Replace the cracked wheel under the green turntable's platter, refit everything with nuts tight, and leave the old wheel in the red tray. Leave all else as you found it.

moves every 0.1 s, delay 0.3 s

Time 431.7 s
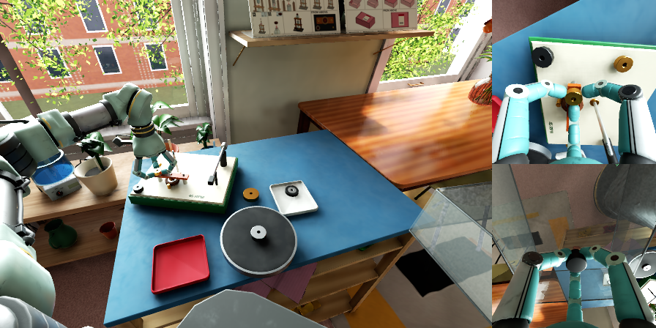C538 R616557281500600500409500541015t500487644i514510644m487510645e638524220 L431613385500600500476500597027t500522632i519490632m481489632e393553325 E524538

Rt503528480 L500499498500510500500t500495500
Rt503528480 L500499498500467500500t500495500i495502500m505502500
Rt503528480 L499499499500439500500t500500499i499500499m501500499
Rt503528480 L499499498500427500500t500497497i495503496m504503496
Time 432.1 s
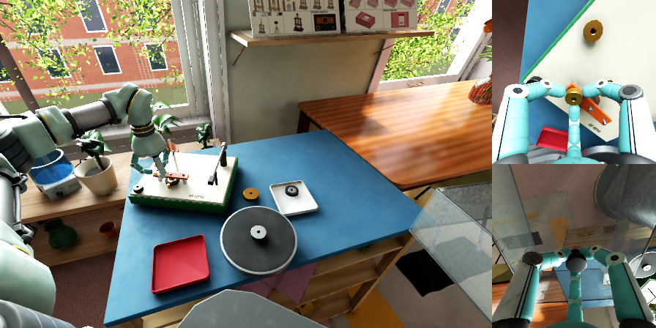C538 R616557281500600500409500541015t500487644i514510644m487510645e638524220 L431613385500600500543500591027t500521633i519489633m481490633e393552325 E524538

Rt503528480 L499499499500423500500t500494496i490505493m508505494
Rt503528480 L500498499500421500500t500492495i488506492m511506493
Rt503528480 L500497499500421500500m510506494
Rt503528480 L500497499500433500500t500497498i495503497m505503497
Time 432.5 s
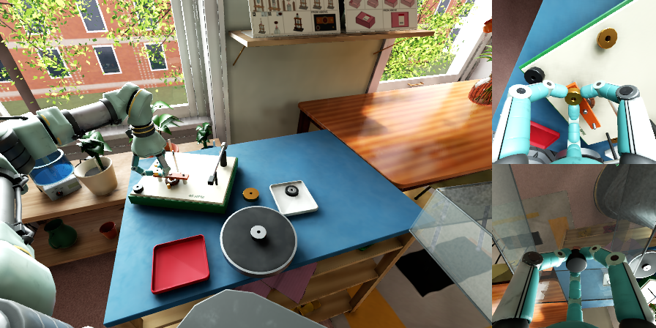C538 R616557281500600500409500541015t500487644i514510644m487510645e638524220 L431613385500600500491500600021t500519632i516491632m484491632e393554325 E524538

Rt503528480 L500497499501456500500t500501500i500501500m500499500
Rt503528480 L500498498501490500500t500502500i501499500m498499500
Rt503528480 L500498498500526500500t500503500i502498500m497499500
Rt503528480 L500498499500553500500m498499500
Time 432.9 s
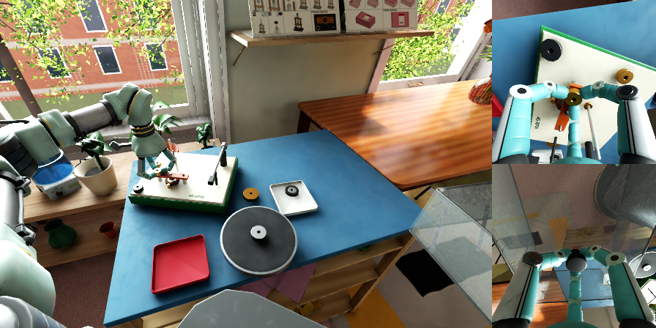C538 R616557281500600500409500541015t500487644i514510644m487510645e638524220 L431613385500600500429500570020t500518632i516491632m484491632e393555325 E524538

Rt503528480 L500498499500569500500
Rt503528480 L500499499500575500500i501499500
Rt503528480 L500499499500578500500e503491501
Rt503528480 L500499499500579500500
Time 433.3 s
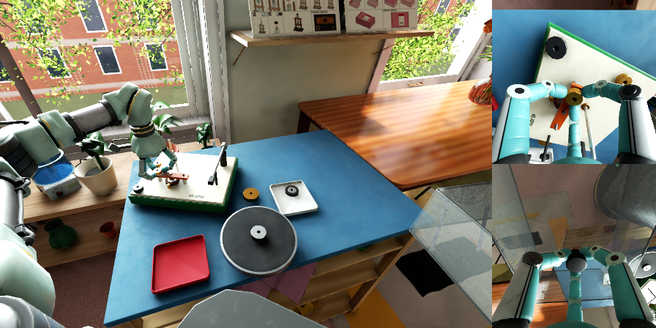C538 R616557281500600500409500541015t500487644i514510644m487510645e638524220 L431613385500600500433500575026t500521632i518490632m482490632e393555325 E524538

Rt503528480 L499498499500579500500m499499500
Rt503528480 L499498499500554500500t500495500i496502500m504502500
Rt503528480 L499498499500510500500
Rt503528480 L500499499500467500500i496502500
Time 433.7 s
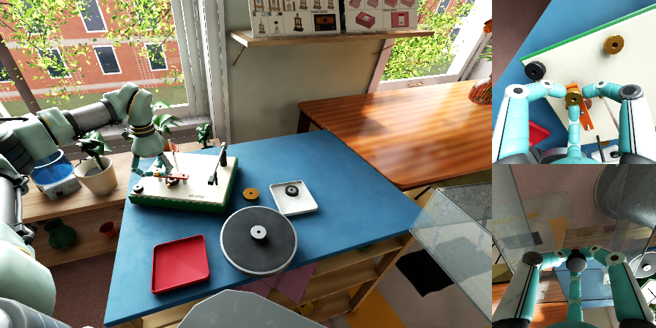C538 R616557281500600500409500541015t500487644i514510644m487510645e638524220 L432613385500600500517500599028t500522632i519489633m481489632e394552325 E524538

Rt503528480 L500499499501439500500t500500499i498501499m501501499
Rt503528480 L500499498500427500500t500497498i494503496m505504496
Rt503528480 L500499498500423500500t500494496i490506493m509506493
Rt503528480 L500498499500421500500t500493496i489506493m510506493
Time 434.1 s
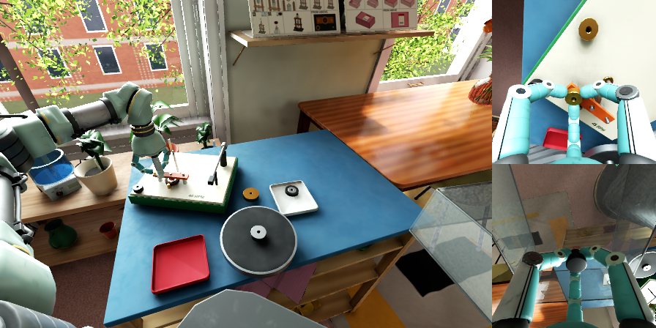C538 R616557281500600500409500541015t500487644i514510644m487510645e638524220 L431613385500600500537500593022t500518633i517490633m484490633e394552325 E524538

Rt503528480 L500498499500420500500
Rt503528480 L500498499500433500500t500497498i495503497m505503497
Rt503528480 L500498499501456500500t500501500i500500501m500500501
Rt503528480 L500498499500490500500t500502500i501499500m499499500
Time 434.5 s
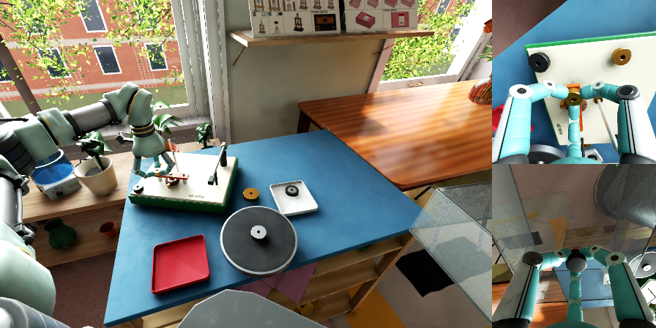C538 R616557281500600500409500541015t500487644i514510644m487510645e638524220 L431613385500600500452500588020t500518632i516491632m485491632e394554325 E524538

Rt503528480 L500498499500526500500t500503500i502498500m497499500
Rt503528480 L500499499500553500500
Rt503528480 L500499499500569500500
Rt503528480 L499499499500576500500i501499500m499499500
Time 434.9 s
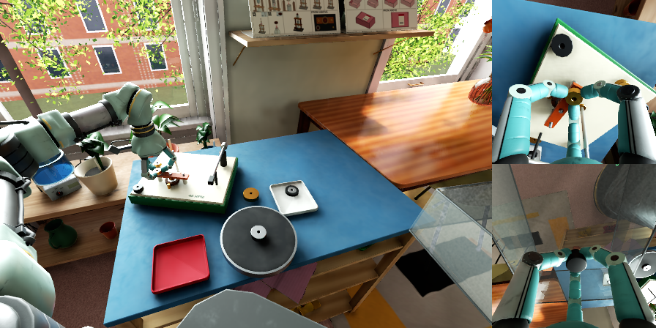C538 R616557281500600500409500541015t500487644i514510644m487510645e638524220 L431613385500600500420500560024t500520632i518491633m483490632e393555325 E524538

Rt503528480 L499498499500578500500i501499500e502492501
Rt503528480 L500498499500579500500t500501501m499499500
Rt503528480 L500498499500578500500
Rt503528480 Lt500495501i496502500m504502501
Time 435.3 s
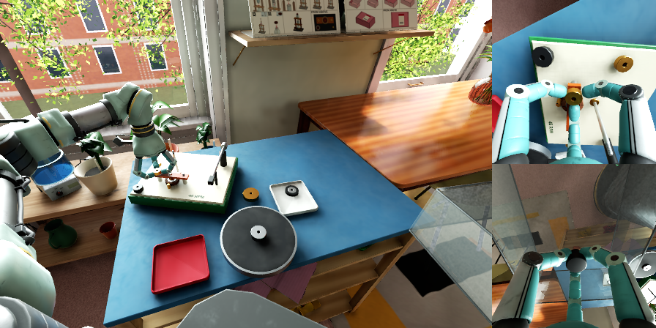C538 R616557281500600500409500541015t500487644i514510644m487510645e638524220 L431613385500600500476500597027t500522632i519489633m481490632e393554325 E524538

Rt503528480 L499499499500510500500
Rt503528480 L499499499501467500500t500495500i496502500m504502500
Rt503528480 L499499499501439500500t500500499i499501499m501501499
Rt503528480 L499499498500427500500t500498498i495503497m505503497
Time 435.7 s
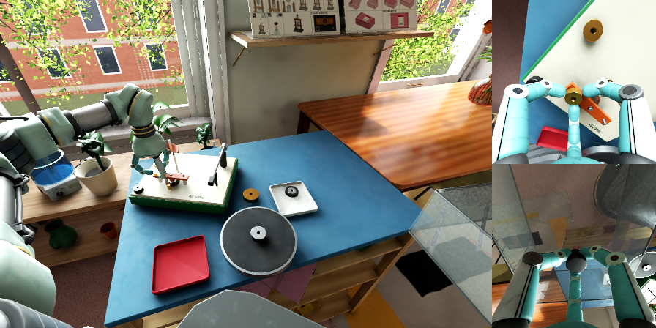C538 R616558281500600500409500541015t500487644i514510644m487510645e638525220 L432614385500600500546500589025t500520633i518490633m482490633e394553325 E524538

Rt503528480 L500499498500423499500t500495496i491505494m509506494
Rt503528480 L500498499500421499500t500492495i489506493m511507492
Rt503528480 L500498499500420500500
Rt503528480 L500498499500433500500
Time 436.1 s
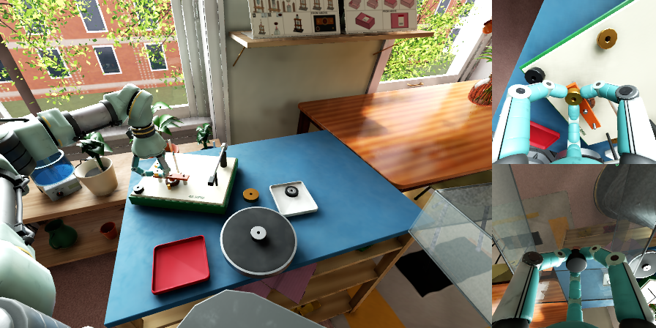C538 R616558281500600500409500541015t500487644i514510644m487510645e638525220 L431614385500600500501500600022t500519633i517491633m484490633e393554325 E524538

Rt503528480 L500498499500455500500i490505494
Rt503528480
Rt503528480 L500498499500490500500t500494497i492504495m508506495
Rt503528480 Lt500496498i493503496m506505496
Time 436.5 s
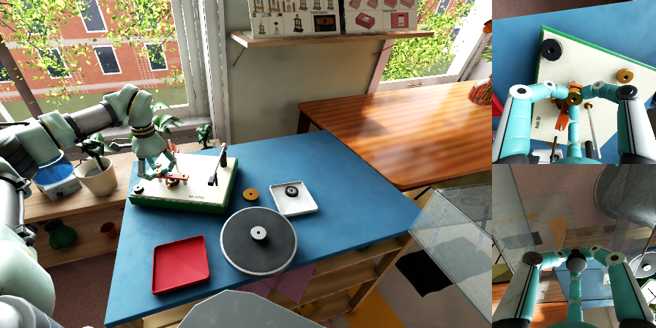C538 R616558281500600500409500541015t500487644i514510644m487510645e638525220 L432614385500600500429500570020t500518632i516491632m485491632e393556325 E524538

Rt503528480
Rt503528480
Rt503528480 Lt500495497
Rt503528480 L499498499500501500500t500498499i497502498m504502498
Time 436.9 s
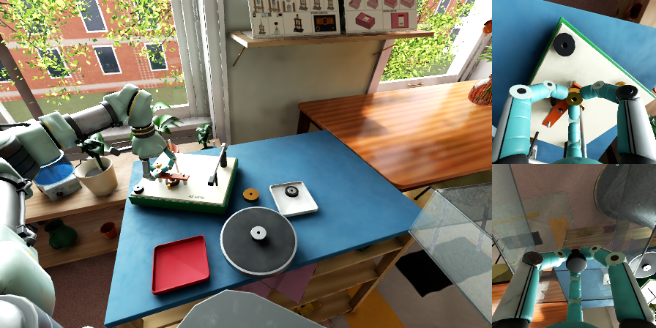C538 R616558281500600500409500541015t500487644i514510644m487510645e638525220 L432614385500600500416500554020t500518632i516491632m484491632e393556325 E524538

Rt503528480 L499498499500502500500t500500501i499500500m501500500
Rt503528480 L500498499500514500500t500502500i501499500m499499500e501496502
Rt503528480 L500498499500536500500t500503500i502499500m498499500
Rt503528480 L500499499500556500500t500503499i502499499m497499499
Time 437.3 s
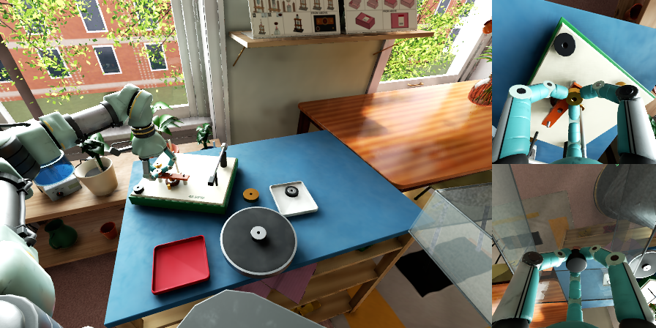C538 R616558281500600500409500541015t500487644i514510644m487510645e638525220 L432614385500600500416500554021t500518632i516491632m484491633e393556325 E524538

Rt503528480 L500499499500570500500
Rt503528480 L499499499500575500500
Rt503528480 L500498499500578500500i501500500m499499500
Rt503528480 L499498499500578500500i501500501
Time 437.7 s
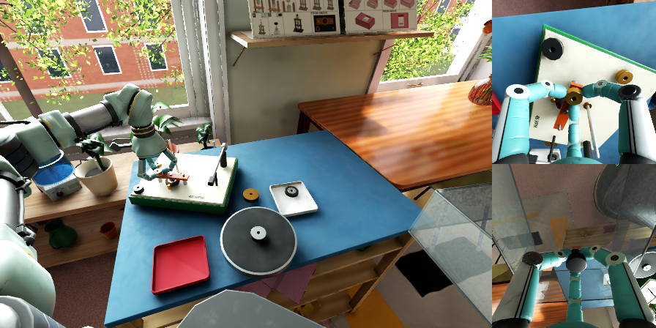C538 R616558281500600500409500541015t500487644i514510644m487510645e638525220 L432614385500600500440500580027t500522632i518489632m482490632e393555325 E524538

Rt503528480 L500498499500579500500
Rt503528480 L500499499500554499500t500495501i496502501m504502501
Rt503528480 L500499499500511499500m504502500
Rt503528480 L499499498501467500500t500496500i495502500m504502500
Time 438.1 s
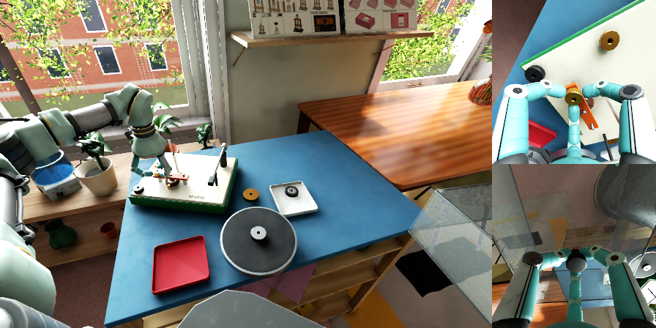C538 R616558281500600500409500541015t500487644i514510644m487510645e638525220 L431613385500600500526500596029t500522632i519489633m480489632e394553325 E524538

Rt503528480 L499498498501439500500i500500499m500500499
Rt503528480 L499499498500427500500t500498498i495503496m504503497
Rt503528480 L500499499500423500500t500495496i491505494m508505495
Rt503528480e499500502 L500499499500421500500t500492495i488507492m511507493e503503502
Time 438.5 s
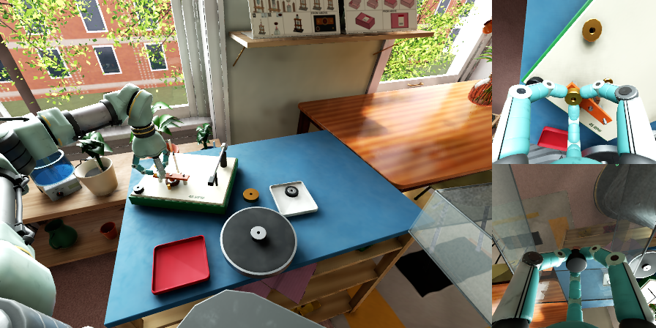C538 R616558281500600500409500541015t500487644i514510644m487510645e638525220 L432613385500600500530500596023t500518633i517490634m483490633e393553325 E524538

Rt503528480 L500498499500420500500i490506494m510506494
Rt503528480 L500498499500433500500t500497498i495503497m505503497
Rt503528480 L500498499500456500500t500501500i500500501m499500500
Rt503528480 L500498499500490500500t500502500i501499500m498499500
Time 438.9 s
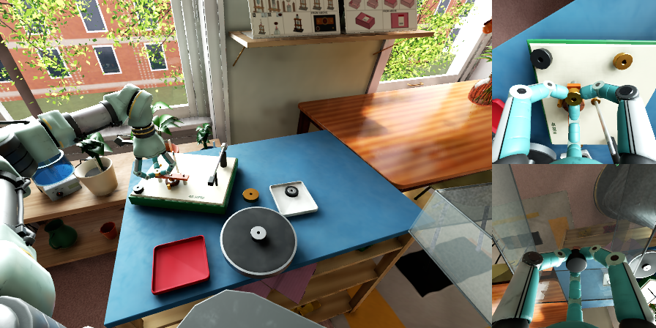C538 R616558281500600500409500541015t500487644i514510644m487510645e638525220 L431613385500600500452500588020t500518632i516491632m484491632e393555325 E524538

Rt503528480 L499498499500526500500t500503500i502498500m497498500
Rt503528480 L499498499500553500500
Rt503528480 L500498499500569500500
Rt503528480 L500499499500575500500
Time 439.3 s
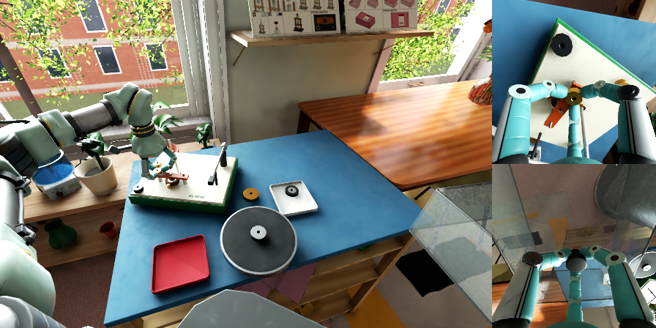C538 R616557281500600500409500541015t500487644i514510644m487510645e638524220 L432613385500600500423500564025t500520632i517490633m482490632e393555325 E524538

Rt503528480 L500499499500578500500i501500500
Rt503528480 L499499498500579500500t500501500
Rt503528480 L500498498500579499500
Rt503528480 L500498498500554499500t500495501i496502500m504502501
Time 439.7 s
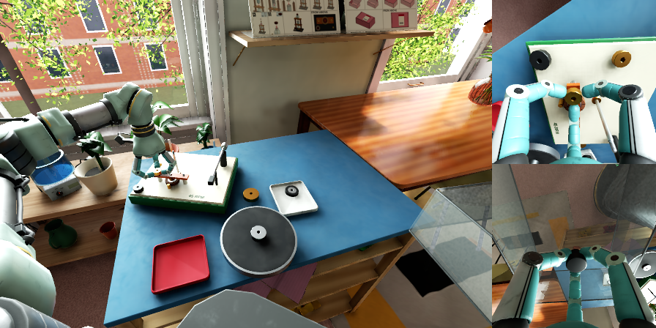C538 R616557281500600500409500541015t500487644i514510644m487510645e638524220 L432613385500600500476500597027t500522632i518489633m481489632e394554325 E524538

Rt503528480 L500498499500510500500
Rt503528480 L499498499500467500500t500495500i495502500m504502500
Rt503528480 L499499499500439500500t500501499i500500499
Rt503528480 L499499499500427500500t500497497i495503496m504503497
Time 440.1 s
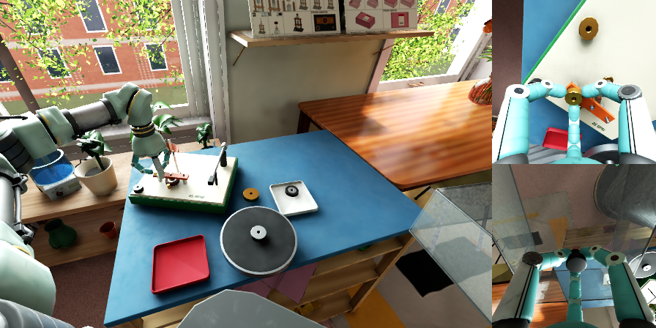C538 R616557281500600500409500541015t500487644i514510644m487510645e638524220 L432613385500600500546500589024t500520633i517490633m482490633e393552325 E524538

Rt503528480 L499499499500423500500t500494496i491505494m508505495
Rt503528480 L500498499500421500500t500491495i488507493m511506493e503503501
Rt503528480 L500498499500420500500i489506493
Rt503528480 L500498499500433500500t500496498i495503497m505503497
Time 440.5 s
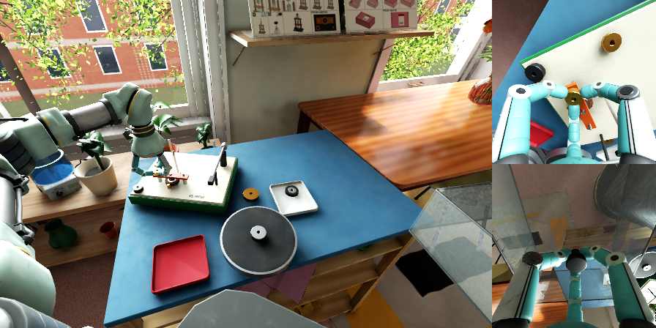C538 R616557281500600500409500541015t500487644i514510644m487510645e638524220 L431613385500600500491500600022t500519632i516491632m484491633e393553325 E524538

Rt503528480 L500498498500456500500t500501500i501500500m500500501
Rt503528480 L500498498500491500500t500502500i502499500m499499500
Rt503528480 L500498498500526500500t500503500i502498500m497498500
Rt503528480 L500499499500553500500i502498499
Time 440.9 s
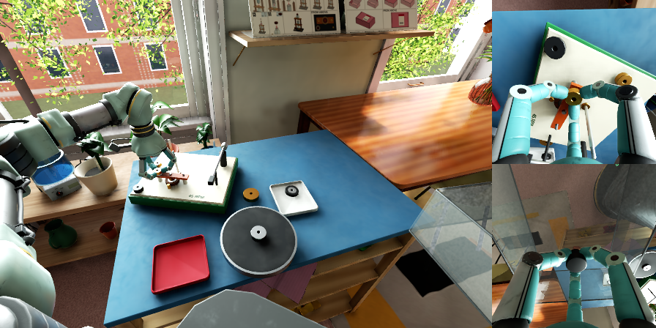C538 R616557281500600500409500541015t500487644i514510644m487510645e638524220 L431613385500600500424500565021t500518632i516491632m484491632e393555325 E524538

Rt503528480 L500499499501569500500t500502500
Rt503528480 L500499499501575500500t500501500i501500500m499499500
Rt503528480 L499498499501578500500
Rt503528480 L499498499500578500500i500500501
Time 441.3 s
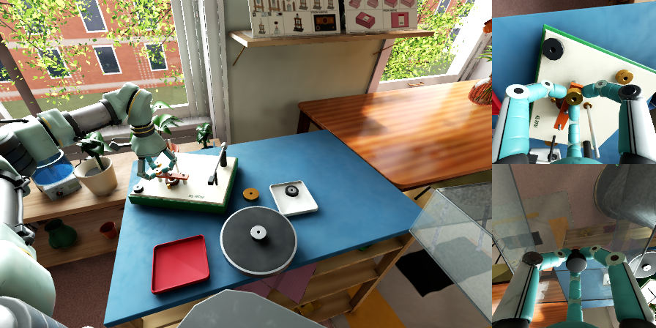C538 R616557281500600500409500541015t500487644i514510644m487510645e638524220 L432613385500600500440500580027t500522633i519489632m482489633e393554325 E524538

Rt503528480 L500498499500579500500m499500500
Rt503528480 L500499499500554500500t500495500i496502500m505503500
Rt503528480 L500499499500511500500m505503500
Rt503528480 L500499499500467500500t500495500i496502500
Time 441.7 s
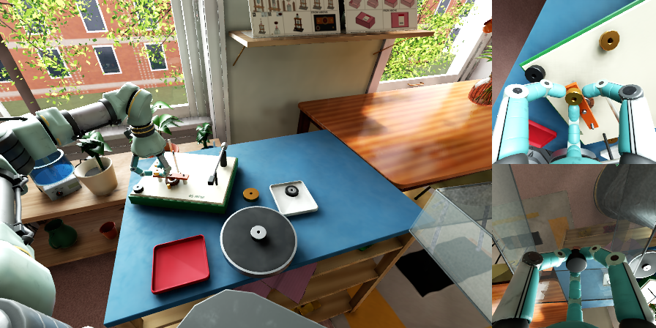C538 R616557281500600500409500541015t500487644i514510644m487510645e638524220 L431613385500600500516500599029t500522633i519489633m481489633e393553325 E524538

Rt503528480 L500498499500439500500t500500499i498501499m502501498
Rt503528480 L499499499500427500500t500497497i494503496m506504495
Rt503528480 L500499499500423500500t500494495i490505493m509506493e503504502
Rt503528480 L500498499500421500500t500493496i489506493m510507493
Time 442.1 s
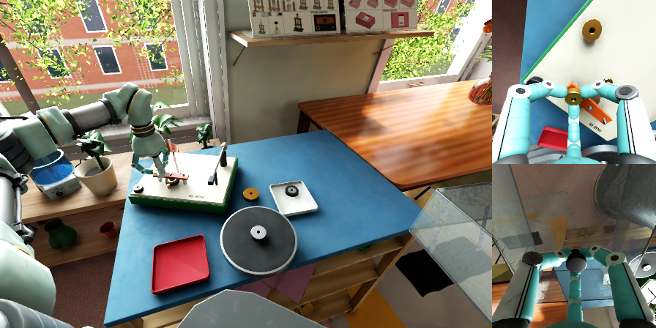C538 R616557281500600500409500541015t500487644i514510644m487510645e638524220 L432613385500600500521500598022t500519633i517490633m484490633e393553325 E524538

Rt503528480 L500498499500420500500
Rt503528480 L500497499500432500500m510506494
Rt503528480 L500497499500455500500
Rt503528480
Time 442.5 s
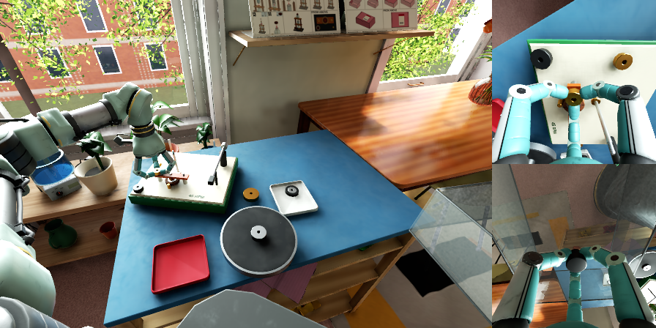C538 R616557281500600500409500541015t500487644i514510644m487510645e638524220 L432613385500600500443500583020t500518632i516491632m485491632e393554325 E524538

Rt503528480 L500498499500491500500
Rt503528480
Rt503528480
Rt503528480
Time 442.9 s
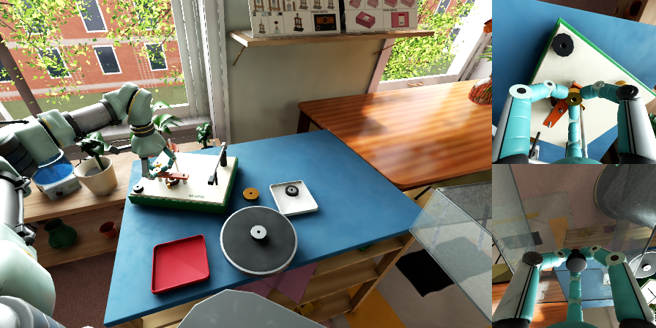C538 R616557281500600500409500541015t500487644i514510644m487510645e638524220 L432613385500600500417500556020t500518632i516492632m485491632e393555325 E524538

Rt503528480
Rt503528480 Lt500497498i494502497m505503497
Rt503528480 L500498499500501500500t500500501i499500500m501500500
Rt503528480 L500498499500514500500t500502500i501499500m499499500
Rt503528480 L500498499500536500500t500503500i502499500m498499500
Rt503528480 L500499499500556500500t500503499i502499499m498499499
Rt503528480 L500499498501570500500
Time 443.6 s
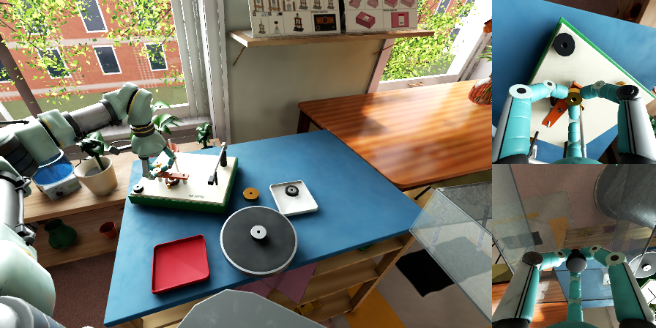C538 R616557281500600500409500541015t500487644i514510644m487510645e638524220 L432613385500600500416500554021t500519632i517491632m485491633e393555325 E524538

Rt503528480 L499499498501575500500i501499500m498499500
Rt503528480 L499498498501578500500
Rt503528480 L499498499500578500500
Rt503528480 L500498499500579500500t500500501
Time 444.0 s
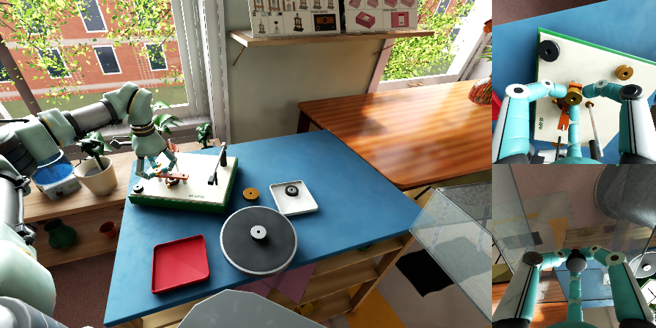C538 R616557281500600500409500541015t500487644i514510644m487510645e638524220 L432613385500600500448500586027t500522632i519490632m483490632e394554325 E524538

Rt503528480 L500499499500554500500t500495501i496502500m504502500
Rt503528480 L500499499500510500500e502497501
Rt503528480 L499499499500467500500t500495500i496502500m504502500
Rt503528480 L500498499500439500500t500501500i499500500m501500500
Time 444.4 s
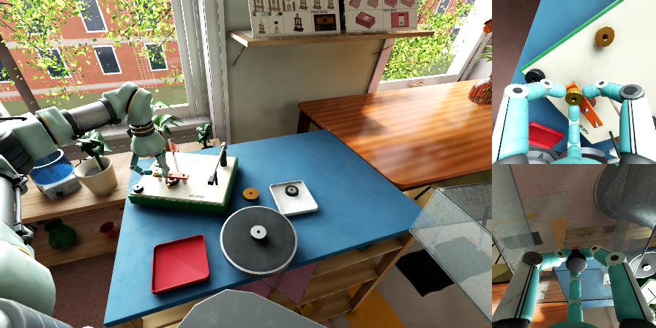C538 R616557281500600500409500541015t500487644i514510644m487510645e638524220 L432613385500600500536500593028t500522632i519490632m481489632e393552325 E524538

Rt503528480 L500499499500427500500t500498498i495502497m504503497
Rt503528480 L500499499500423500500t500495496i491505494m508506494
Rt503528480 L500499499500421500500t500492495i489506492m510507492
Rt503528480 L500498499500421500500t500493496i489505493m509506493
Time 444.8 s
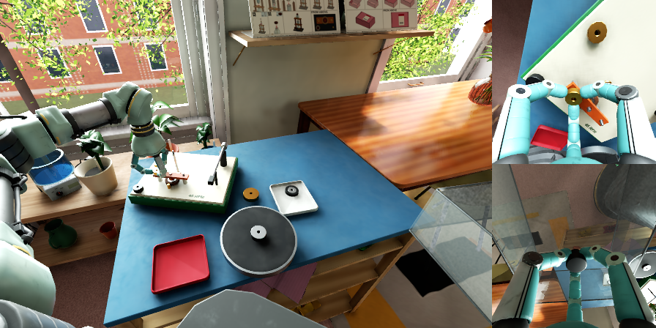C538 R616557281500600500409500541015t500487644i514510644m487510645e638524220 L431612385500600500521500598023t500519633i517491633m484490633e393552325 E524538

Rt503528480 L500498499500433500500t500497498i495503497m505503497
Rt503528480 L500498499500456500500t500501500i500500501m500500501
Rt503528480 L500498499500490500500t500502500i502499500m499499500
Rt503528480 L499498499500526500500t500503500i502498500m497499500
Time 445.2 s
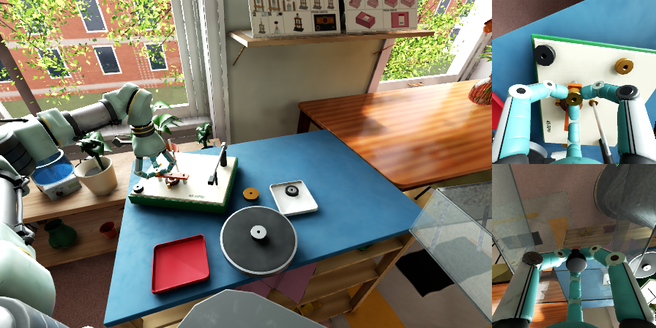C538 R616557281500600500409500541015t500487644i514510644m487510645e638524220 L432613385500600500435500576020t500518632i516491632m485491632e393555325 E524538

Rt503528480 L499498499500553500500m498499500
Rt503528480 L499498499500569500500i501499500
Rt503528480 L500499498500575500500m499499500
Rt503528480 L500499498500578500500m498499500
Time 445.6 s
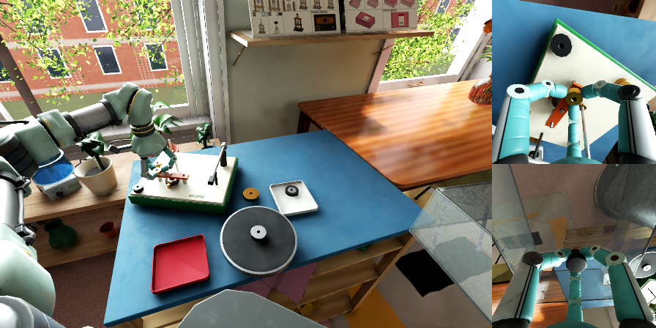C538 R616557281500600500409500541015t500487644i514510644m487510645e638524220 L432613385500600500428500569026t500521632i519490632m483490632e393555325 E524538

Rt503528480 L500499499501579500500e503491502
Rt503528480 L500499499501579500500
Rt503528480 L500498499500554500500t500495501i496502500m504503500
Rt503528480 L500498499500510500500
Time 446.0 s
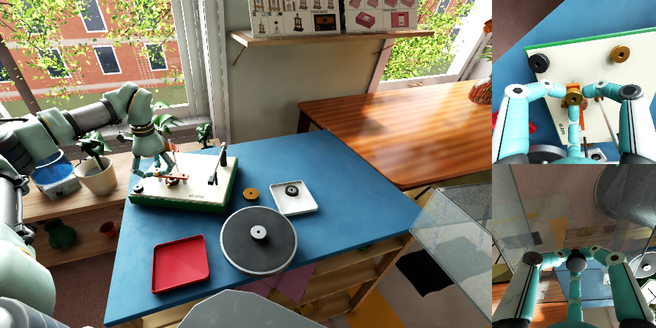C538 R616557281500600500409500541015t500487644i514510644m487510645e638524220 L431613385500600500496500600028t500522632i519489632m481489632e393553325 E524538

Rt503528480 L499497499500467500500i496502500
Rt503528480 L499497499500439500500t500500499i499501499m501500499
Rt503528480 L499497499500427500500t500498498i495503497m505503497
Rt503528480 L499497499500423500500t500494496i491505494m509505494
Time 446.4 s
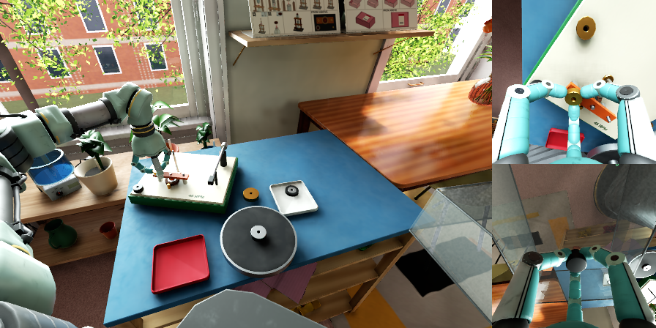C538 R616557281500600500409500541015t500487644i514510644m487510645e638524220 L432612385500600500543500590023t500518633i517490633m483490633e394552325 E524538

Rt503528480 L499497499500421500500t500492495i489506493m510506493
Rt503528480 L500497498500420500500
Rt503528480 L500497498500432500500i490505493
Rt503528480 L500497498501455500500
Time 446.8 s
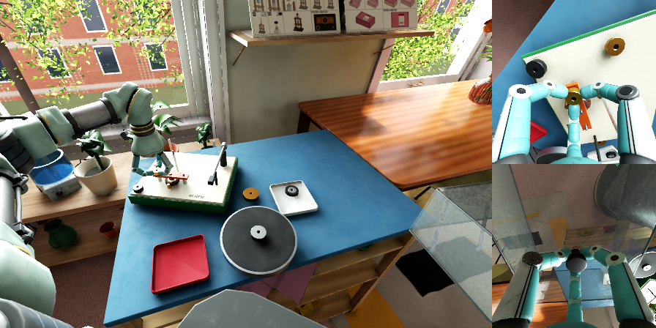C538 R616557281500600500409500541015t500487644i514510644m487510645e638524220 L431612385500600500482500598021t500518632i516491632m484491632e393553325 E524538

Rt503528480
Rt503528480 L500497498500491500500
Rt503528480
Rt503528480
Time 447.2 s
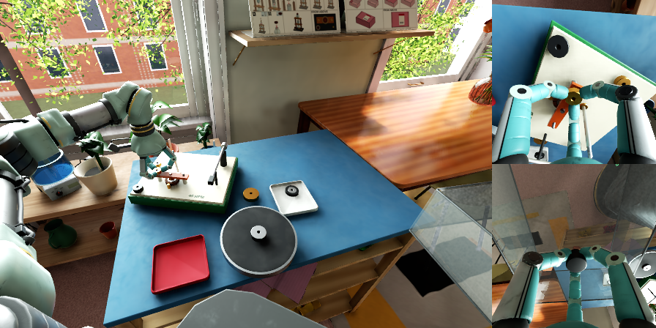C538 R616557281500600500409500541015t500487644i514510644m487510645e638524219 L431612385500600500421500561020t500518632i516491632m484491632e393555325 E524538

Rt503528480
Rt503528480 Lt500497498i495503497m505503497
Rt503528480 L500497498501501500500t500499500i499500500m501500500
Rt503528480 L500497499501514500500t500501500i501499500m499499500
